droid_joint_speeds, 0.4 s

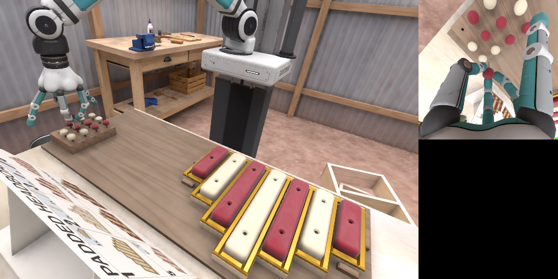R joints 21 52 72 0 55 -111, 676 -232 144, 0 0 -100, 0 100 0, 19, tips 0 -18 146, 100 -32 140, 10 15 146, -10 14 146, -94 -30 143. Torso joints 718. Base. Camera 961 424 474, -73 -41 -54, -54 84 9

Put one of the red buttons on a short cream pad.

[-0.35, -0.26, 0.49, 0.00, -0.23, 0.35, 0.97, 0.000, 0.000, 0.000, 0.000, 0.000, 0.000, 0.000, 0.000, 0.000, 0.002, 0.002, 0.001, 0.007, 0.002, 0.002, 0.000, 0.000, 0.000, 0.000]
